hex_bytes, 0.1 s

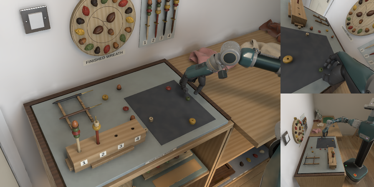R 246 721 827, 0 100 0, -97 0 24, 22, tips 15 28 124, 24 65 125, 6 65 125, -10 40 66, -21 39 60. Base. Camera 785, 3 67 74, 100 -5 0

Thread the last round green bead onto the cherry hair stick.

81381C860800800800C34800800800800800800800800800800800800800800800800800800
